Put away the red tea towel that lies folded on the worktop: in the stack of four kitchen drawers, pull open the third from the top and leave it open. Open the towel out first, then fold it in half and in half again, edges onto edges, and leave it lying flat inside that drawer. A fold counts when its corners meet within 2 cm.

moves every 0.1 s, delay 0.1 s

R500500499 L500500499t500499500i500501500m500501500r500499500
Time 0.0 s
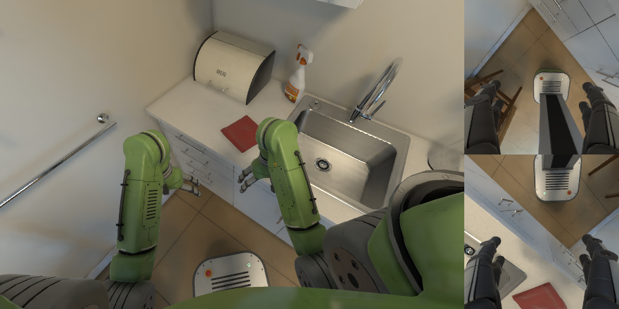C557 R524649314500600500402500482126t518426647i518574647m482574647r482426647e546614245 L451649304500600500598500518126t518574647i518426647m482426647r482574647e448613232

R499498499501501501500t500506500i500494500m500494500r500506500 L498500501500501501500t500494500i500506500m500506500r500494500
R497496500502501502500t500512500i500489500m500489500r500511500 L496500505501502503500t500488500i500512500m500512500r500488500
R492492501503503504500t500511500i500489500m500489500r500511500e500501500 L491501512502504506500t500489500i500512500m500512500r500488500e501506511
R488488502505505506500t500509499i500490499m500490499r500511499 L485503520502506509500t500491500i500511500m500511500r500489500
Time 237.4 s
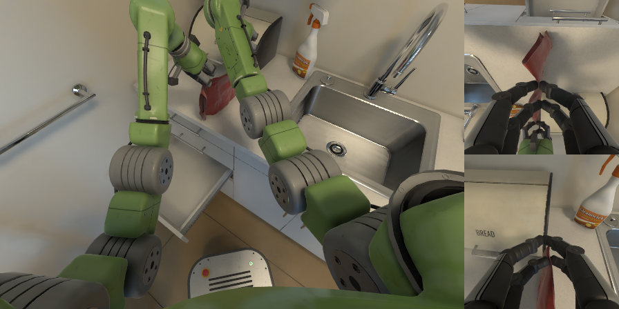C557 R512594433534566567589500455000t519498647i518507649m482520644r482506642e517578322 L476595381528585544418498557000t519502647i518487648m482496648r482505648e453586290

R525521484501500503500 L523521482501502502500
R526521484502501506500 L524522482502502504500
R525522485503502509500 L524523483503503506500
R525523485503502511500 L524523484505505508500
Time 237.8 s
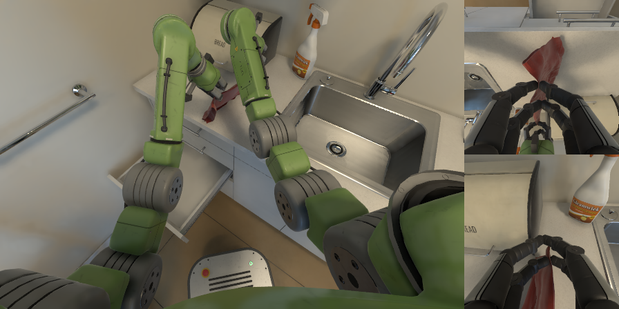C557 R522603427530567568589506454000t519498647i518507649m482520644r482506642e523593318 L486604374526585545419493558000t519502647i518487648m482496648r482505648e457594284

R525523485504502513500e513519492 L524523485505506509500e515527488
R525523485505502514500e523533484 L524524485505506510500e509516496
R526523485505502515500 L524524484506505510500
R526524485505502515500e514520491 L524524484506505510500e513525483
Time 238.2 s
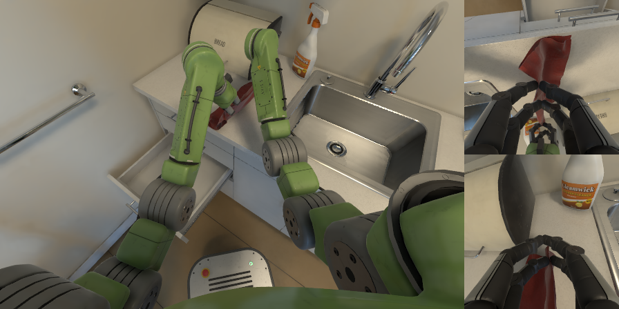C557 R532611421520567571584525453000t519498647i518507649m482520644r482506642e531604311 L496612368518585549426479564000t519502647i518487648m482496648r482505648e463602278

R525520486505503515500 L524522484507506510500
R525524485505502515500 L524523484506506510500
R525524485505502514500 L523524484506506510500
R524522486504502513500 L523522485505505509500
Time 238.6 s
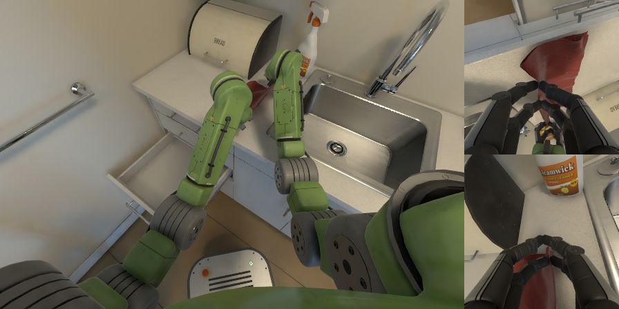C557 R542620416508565575575546452000t519498647i518507649m482520644r482506642e540615302 L505622362510582556435463567000t518502647i518487648m482496648r482505648e468611271

R523519487503502510500 L523519486504504507500
R522513488502501506500r500532472 L522514488503502504500
R518508491 L518508491
R513504494 L512505493
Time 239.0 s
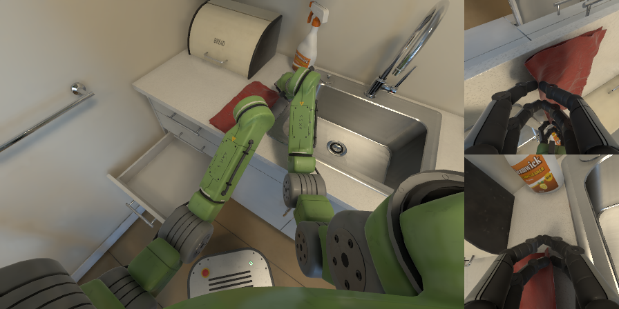C557 R552628411501563578568556453000t519498647i518507649m482520644r482506642e546623294 L515629358506580560442454567000t518502647i518487648m482496648r482505648e472616265

R506502496500500500500 L506501496
R501500498
hold
hold
hold
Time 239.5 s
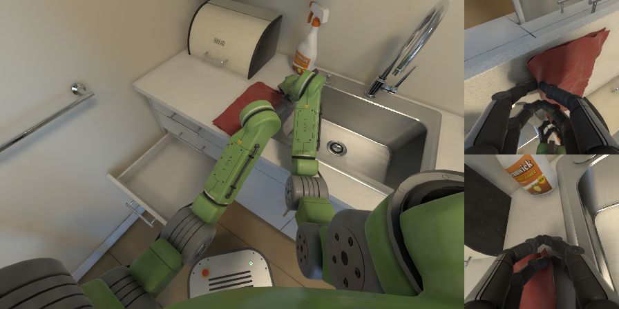C557 R554629410501563578568557453000t519498647i518507649m482520644r482506642e548624293 L517630357506580560442454567000t518502647i518487648m482496648r482505648e473617265

hold
R499498499
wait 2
R499499499
hold
Rt500533475i500451459m500462479r500531473 Li500527486m500527484r500473484
Rt500524484i500461472m500469486r500521484 Lt500490494i500520490m500518489r500481489
R499498499t500503495i500487490m500484497r500498498 Lt500504498i500507496m500501496r500498496
R499497499t500487499i500508497m500495502r500480504 L500498499t500514500i500497499m500489499r500510499
Rt500487500i500511499m500498503r500477505 Lt500515500i500495499m500488499r500511499
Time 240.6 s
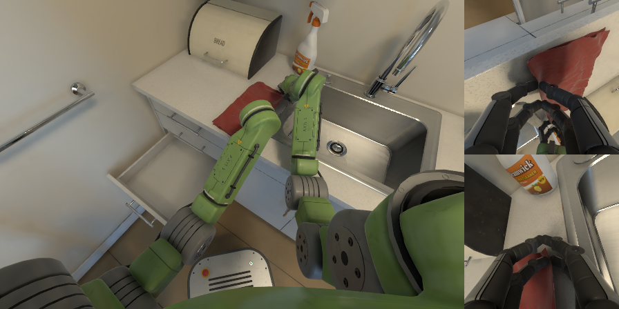C557 R554629410501563578568557453000t519496647i518506648m482519645r482504642e548624293 L517630357506580560442454567000t518503646i518488647m482495647r482506647e473617265

Rm500501502r500479504 L499497499t500512501i500493501
R500498498r500490502 L499498498t500504500m500495500
R504498496r500498500 L502498494i500499500
R508497492i500501500r500502500 L504498489t500499500
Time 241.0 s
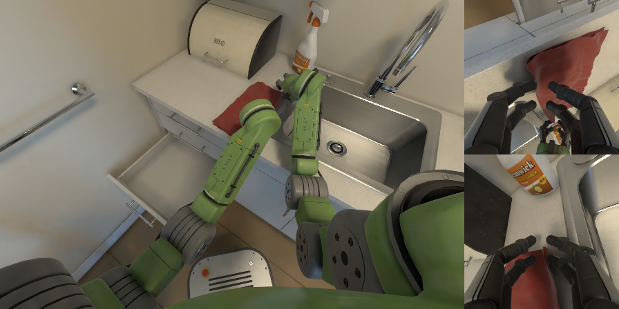C557 R554628410501563578568557453016t519484647i518516647m482517647r482481647e548624293 L517629357506580560442454567019t518518647i518483647m482484646r482516646e473616265

R513493489 L504491484
R515486488 L501484481
R511476490 L494476481
R504468493499502501500t500498500i500502500m500502500r500498500 L486473483
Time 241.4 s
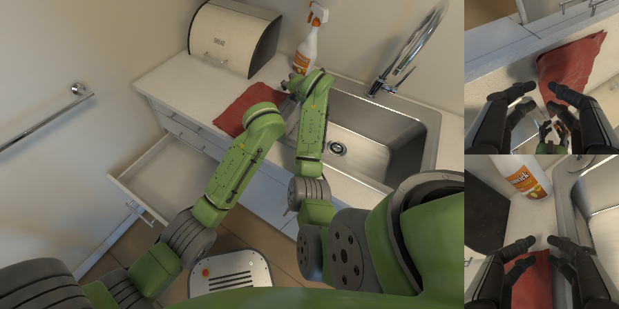C557 R559626407501563578568557453017t519483647i518517647m482517647r482483647e550624291 L519626351506580560442454567018t518517647i518483646m482483646r482517646e473616262

R495468495497506503500t500492500i500508500m500508500r500493500 L475474488
R488474495494510505500t500487500i500513500m500513500r500487500 L464481493500500499500
R484484494492513506500t500483500i500517500m500517500r500483500 L453488498501499498500
R482490493492514507500t500482500i500518500m500518500r500482500 L447492502501498498500
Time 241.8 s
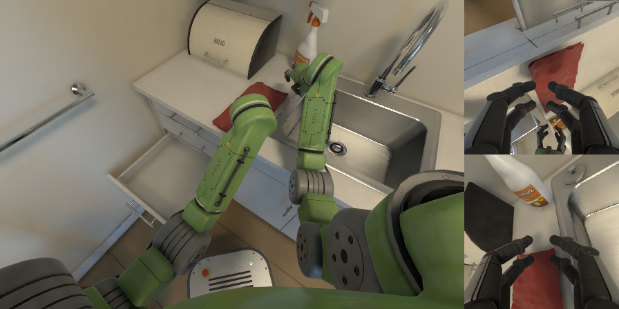C557 R559614405504566575562557446031t519476647i518523647m482523647r482477647e549618296 L510617346507580560442454567018t518517647i518483646m482483646r482517646e469614260

R481494493492515507500t500484500i500517500m500517500r500483500 L444494503501498498500
R482494493491516507500 L445495503501499498500
R482494493491516507500 L445495502502499498500
R481494493491515507500 L444494502502498498500
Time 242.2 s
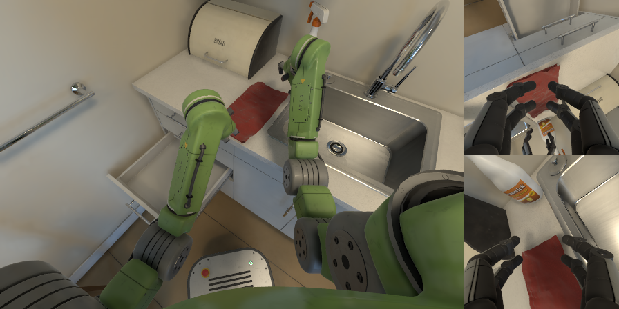C557 R553612402511574566545556430067t519458647i518541647m482541647r482459647e545612301 L491614347508579561439455565018t518517647i518483646m482483646r482517646e459617257

R481495493491515508500 L444494501501498498500
R482495494491515508500 L444495500501498498500e482503499
R482494494492515507500 L445495497
R482494493491515507500 L445495494502498499500
